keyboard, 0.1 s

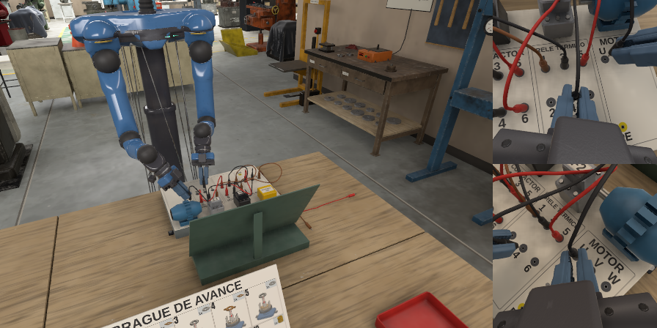R -256 753 1021, 60 79 -12, -20 0 -98, 11. L -196 750 1109, 3 78 -63, -100 0 -6, 10. Base. Camera 846, -1 51 86, 100 2 0

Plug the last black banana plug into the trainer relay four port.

R> f4 x11 L> f3 w1 x10
